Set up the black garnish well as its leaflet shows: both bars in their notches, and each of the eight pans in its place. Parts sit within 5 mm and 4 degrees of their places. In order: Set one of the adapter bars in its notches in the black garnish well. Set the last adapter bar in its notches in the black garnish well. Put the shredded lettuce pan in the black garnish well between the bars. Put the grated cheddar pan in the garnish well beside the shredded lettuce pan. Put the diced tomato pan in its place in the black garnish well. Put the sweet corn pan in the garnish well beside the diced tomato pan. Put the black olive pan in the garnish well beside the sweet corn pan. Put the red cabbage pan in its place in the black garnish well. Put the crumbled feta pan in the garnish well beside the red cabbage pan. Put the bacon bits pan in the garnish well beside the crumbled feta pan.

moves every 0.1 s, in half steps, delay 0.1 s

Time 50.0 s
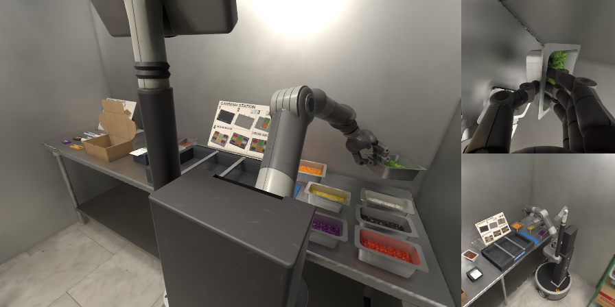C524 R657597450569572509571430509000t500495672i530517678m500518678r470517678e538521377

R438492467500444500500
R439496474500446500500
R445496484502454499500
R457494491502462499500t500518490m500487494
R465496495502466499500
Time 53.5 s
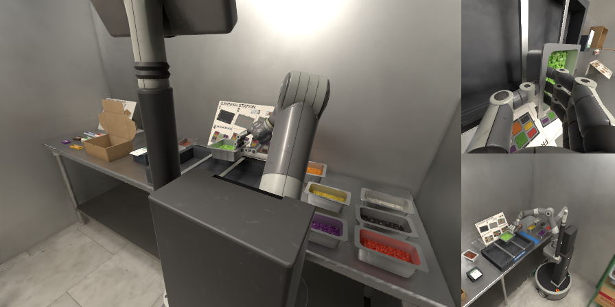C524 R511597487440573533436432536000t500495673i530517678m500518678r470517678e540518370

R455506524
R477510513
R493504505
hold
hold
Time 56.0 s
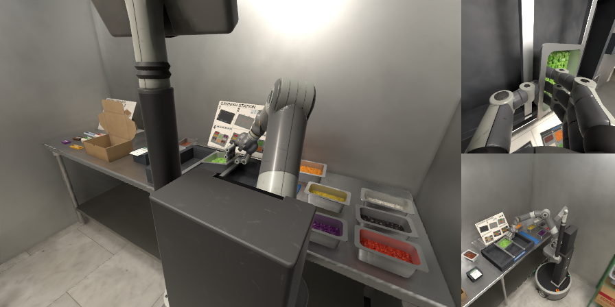C524 R504615489458588524424452544000t500494673i530516678m500517677r470516678e534521380

R498498504485500471500t500499499i500502500m500502500r500502500
R499500503486500473500t500499499i500504500m500504500r500504500
R498500501486500473500
R500500500485500474500i500501500m500501500
R503500498486500476500t500494499i500503500m500503500r500504500
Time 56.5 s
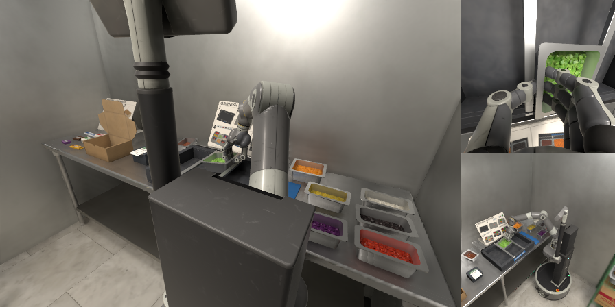C524 R505615490482598510415479549007t500490674i530520678m500520677r470520678e526525387

R503502498488500479500t500488500i500501500m500501500r500501500
R503500498490500482500t500485501i500502500m500502501r500502500
R502500499494500487500t500487501
Rt500494501
Rt500499501
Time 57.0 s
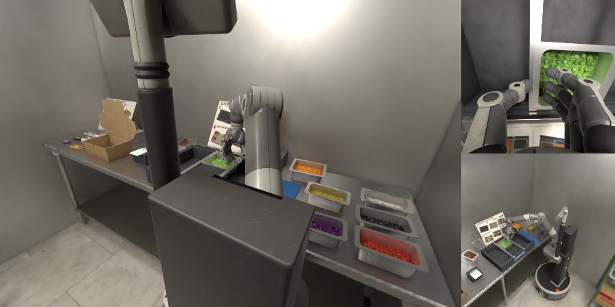C524 R506615489495600503413494550026t500474675i530522678m500523678r470522678e522527391

hold
hold
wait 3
R500502500
hold
hold
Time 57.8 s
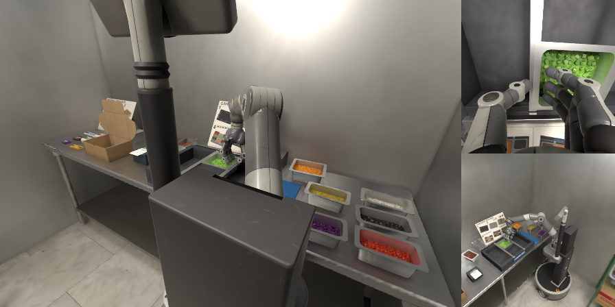C524 R506615489495600503413494550025t500475676i530522678m500523678r470523678e522527391

hold
R501490497
R501478497
R500464500
R501456497502500499500t500496500i500505500m500505500r500505500
R495460475513500501500t500495500
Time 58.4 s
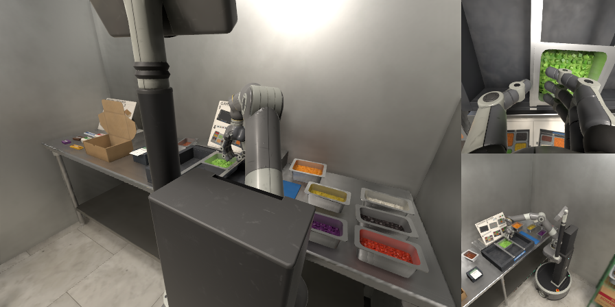C524 R506608489495600504413494550026t500474676i530523678m500524678r470524678e521526389

R489470445524500503500t500496500
R485476418521500502500
R481484406i500501500
R481490416492500498500
R483492434479500498500
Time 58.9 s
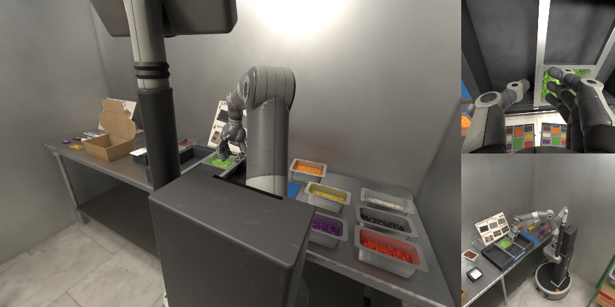C524 R501603469494599515413487549034t500470676i530527678m500527678r470527678e520513363

R488494455477500499500
R493496469483500500500
R497498482
R499500496496500498500
hold
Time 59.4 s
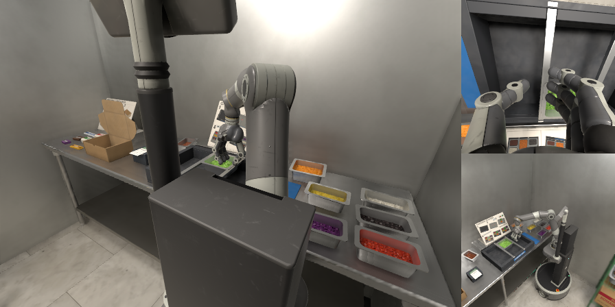C524 R499602461495600504413494550034t500470676i530527678m500528678r470527678e520513363

hold
hold
B500500495
B500500486
B500500475
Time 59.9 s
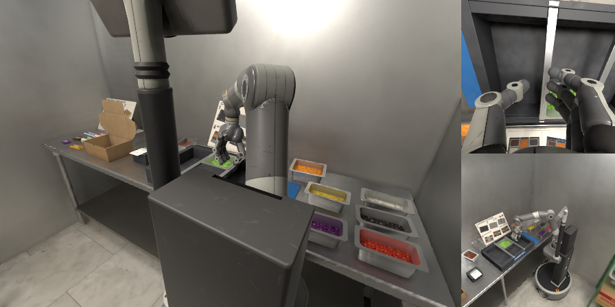C524 R502602461496600503414495551034t500470676i530527678m500528678r470527678e520513363

R504500499 B500500464
B500500455
B500500447
B500500440
R503498501 B500500434
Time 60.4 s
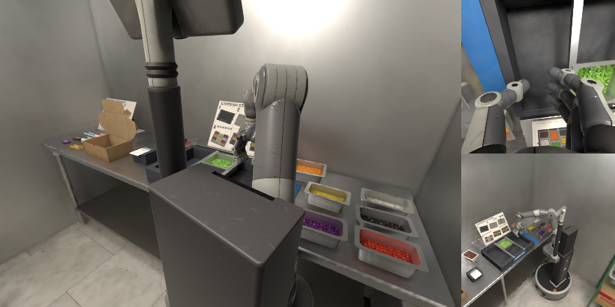C524 R528602461496600504425495566034t500470676i530527678m500528678r470528678e528513361

B500500428
R502500499501502502500 B500500424
B500500423
R500500500500500500500 B500500422
R500500500 B500500422
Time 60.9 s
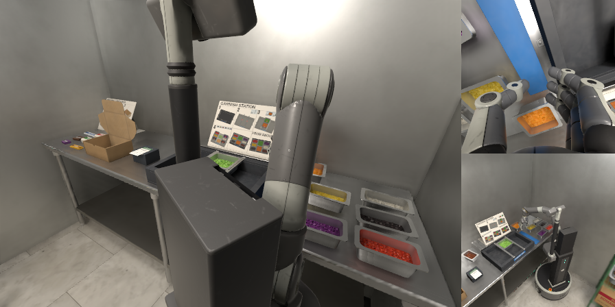C524 R568602450497600505448494585034t500470676i530527678m500528678r470528678e539513355

B500500424
B500500428
B500500433
B500500439
B500500446
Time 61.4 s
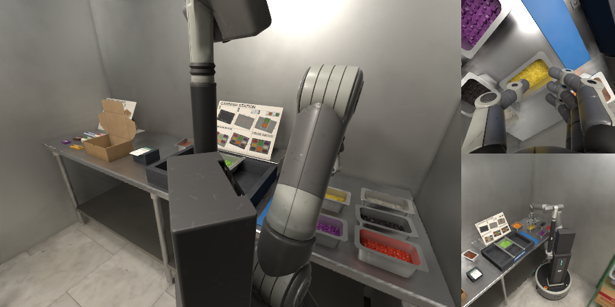C524 R600602430498600506472494596034t500470676i530527678m500528678r470527678e548513346

B500500454
R498500501 B500500463
B500500473
B500500483
R497498502
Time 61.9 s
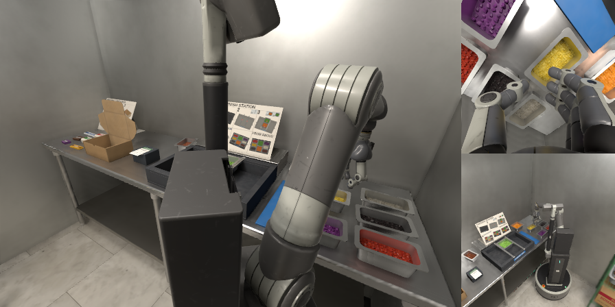C524 R614602418499600506485494599034t500470676i530527678m500528678r470527678e551513341

B492500499
B480500501
B466500501
B455500501
B447500501
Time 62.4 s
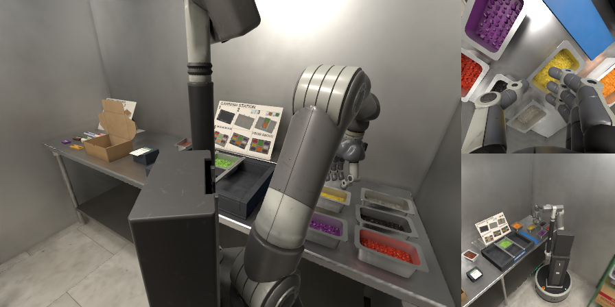C524 R600602417499600506485494599034t500470676i530527678m500528678r470527678e537513340

R499500498 B442500501
B441500501
B444500500
B451500500
B461500500
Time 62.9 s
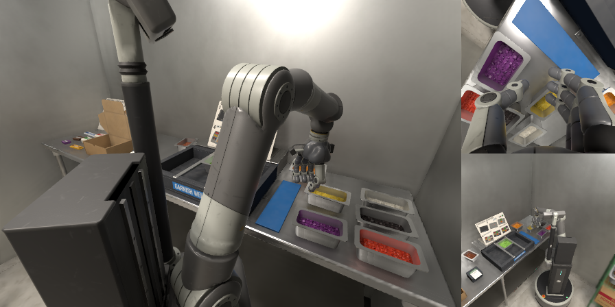C524 R569602413499600506485494599034t500470676i530527678m500528678r470527678e506513336

B474500501
B488500501
B497500508
B501500523
R497500502 B501500535
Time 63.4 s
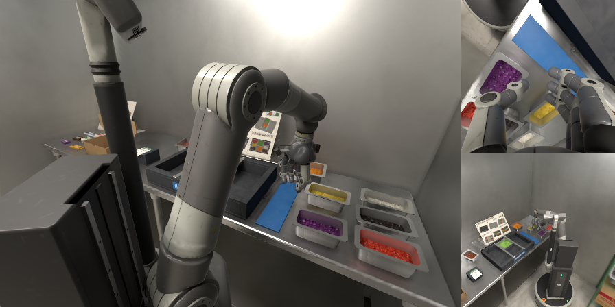C524 R558602417499600506480494598034t500470676i530527678m500528678r470527678e499513336

B500500536
B500500524
R502498499
R503500498
hold
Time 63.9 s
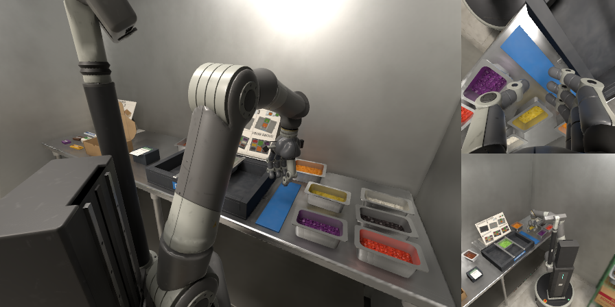C524 R552602422499600506474494596034t500470676i530527678m500528678r470528678e497513339

hold
R500498500
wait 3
R511500512506504498500
R524502527512506496500
R538504542523510494500
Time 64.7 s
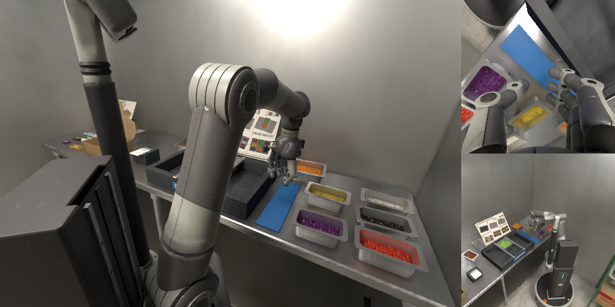C524 R553602424500600509476491597034t500470676i530527678m500528678r470528678e498513339

R548504552533516492500
R554506560542520490500
R559506568550522487500
R567508575552526491500
R571506578551528494500
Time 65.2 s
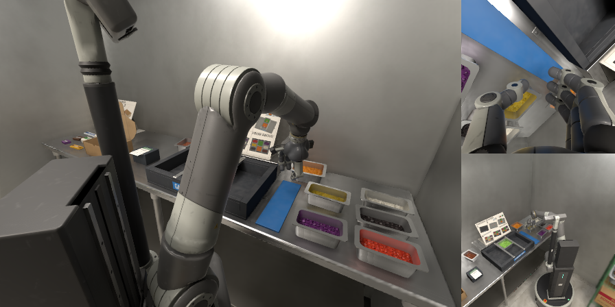C524 R568603442512590541490459591034t500470676i530527678m500528678r470528678e501514339

R574508582545530498500
R575508587537532504500
R574516590527532511500
R572528586515534514500
R555538569505530514500
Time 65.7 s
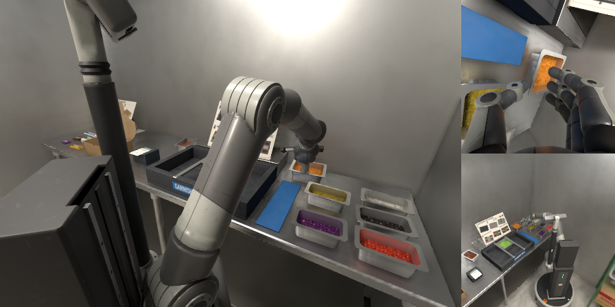C524 R590606465525575562518434573034t500470676i530527678m500528678r470528678e515523352

R533544548500522510500
R518542522499516506500
R505536507501510502500
R497518499
R499506498
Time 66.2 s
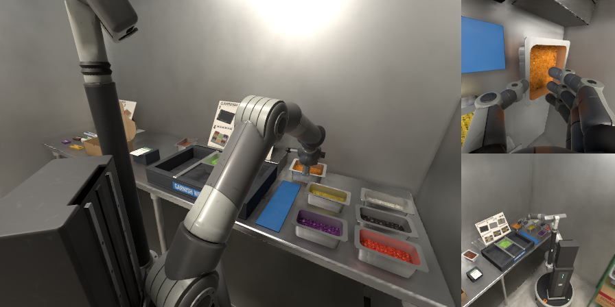C524 R596617474529577557535436568034t500470676i530527678m500528678r470528678e517530362

hold
hold
hold
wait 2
R500518500498500501500
R500538500
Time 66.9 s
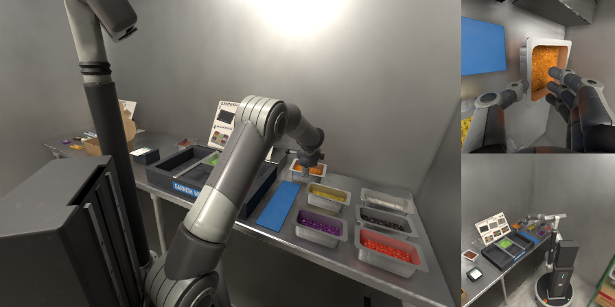C524 R596618473529577557535436568034t500470676i530527678m500528678r470528678e518530362

R500544500
R500536500
R502526503
R502522506500498500500t500503500i500497500m500496500r500497500
R502510506t500507498i500497499m500496499
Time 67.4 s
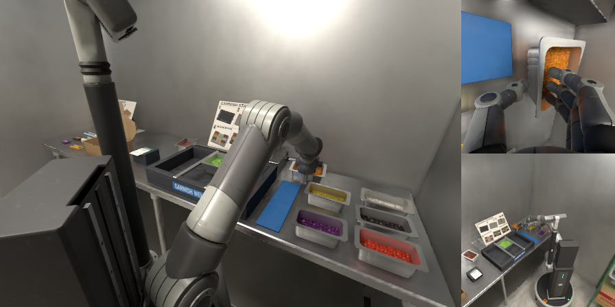C524 R597628474528577557534436569031t500472676i530526678m500526678r470526678e521533364

R502502503t500503500i500497500m500497500
Rt500507498i500496499m500496499r500497499
R498500501t500515495i500492498m500491498r500492498
Rt500501500i500499500m500499500r500499500
Rt500507498i500497499m500496499r500496499
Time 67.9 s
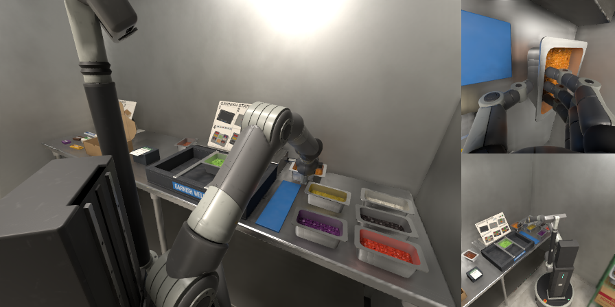C524 R597628475528577557534436569015t500481673i530521677m500520677r470521677e521534365

Rt500498503i500499501m500498501r500498501
Ri500498501r500498501
Rt500499502m500497501r500498501
Rt500502501i500497501m500496501r500497501
Rt500504500i500496500m500496500r500496500
Ri500496500m500495500r500495500
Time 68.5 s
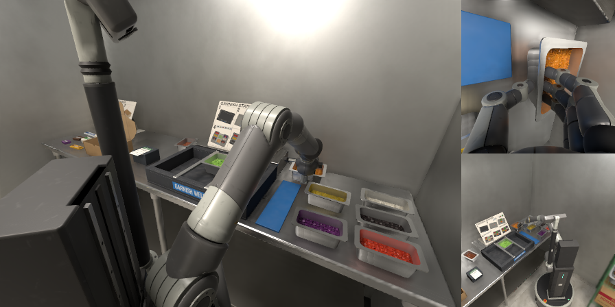C524 R597628475528577557534436569010t500482675i530518678m500515678r470517678e521534365

Rt500504500i500495500m500494500r500495500
Rt500504500i500496500m500498500r500495500
Ri500495500m500500499r500495500
Rt500501500i500499500m500497499r500499500
Rt500511495i500494497m500491496r500494497
Rt500521490i500489495m500485495r500489495
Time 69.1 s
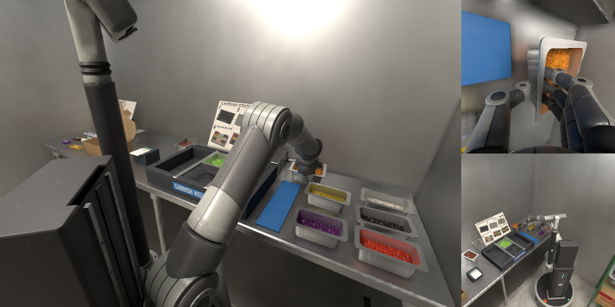C524 R597628475528577557534436569002t500487675i530512678m500512678r470512678e521534365

Rt500527485i500486493m500483493r500485493
Rt500525486
Ri500485493m500483492r500485493
Ri500485494
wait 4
R500496500
hold
hold
R500492500503500498500
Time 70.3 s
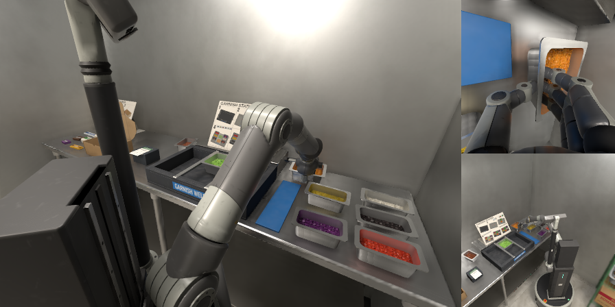C524 R597628475528577557534437569000t500489674i530511678m500511678r470511678e521534365

R501486502507500495500
R502476503509500496500
R502464503509500496500
R503450501
R499436498507500495500
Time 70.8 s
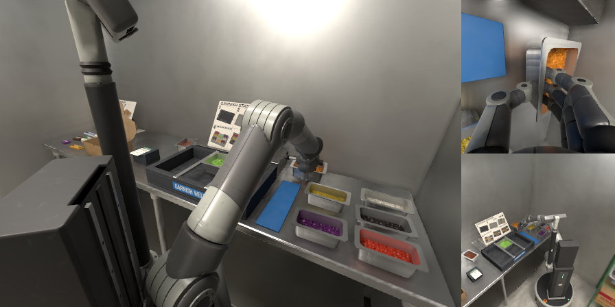C524 R597621476530574560533433566000t500489674i530512678m500511679r470511678e521532362

R499424498
R495416496504502499500
R470412484
R438418467e432450462
R410440455e421446453
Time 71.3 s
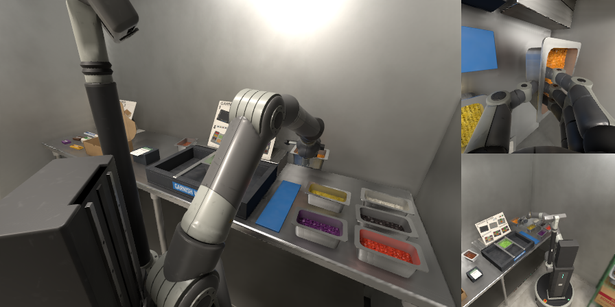C524 R591600472531572562533431565000t500489674i530512678m500511679r470511678e510523355

R397470452502502499500t500523488i500484492m500482492r500484493e423450441
R391490451
R386496455
R381498458500502500500
R382500463
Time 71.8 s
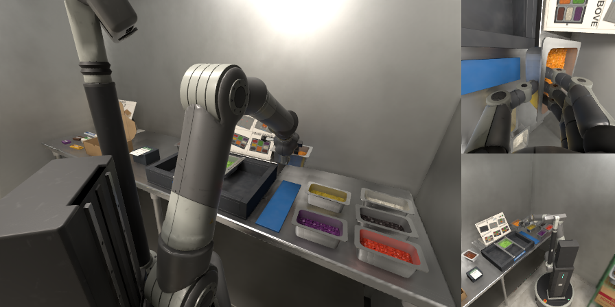C524 R560596460532572561534431564000t500489674i530512678m500511679r470511678e489512339

R382500470
R381498475
R380498481500502500500
R378500485
R377500490
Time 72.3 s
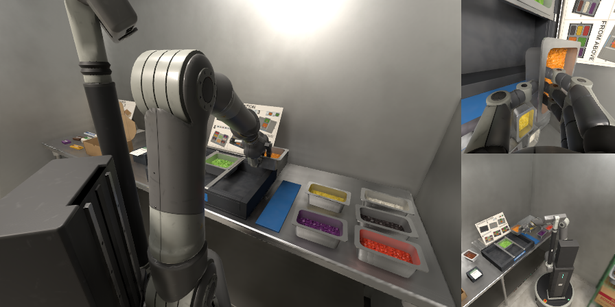C524 R528596454533573561535431564000t500489674i530512678m500511679r470511678e478508325

R376498493
R377498495500502500500
R377498495
R378496497t500522489i500484492m500481491r500483492
R378496497502500499500
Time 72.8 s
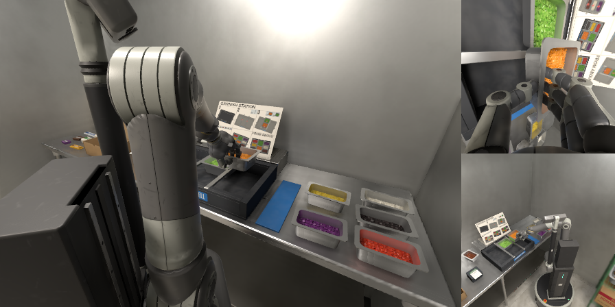C524 R494596453533573560536432564000t500489674i530512678m500511679r470511678e474508320

R377498495
R382500491502502499500
R400500489
R418500491
R445506494
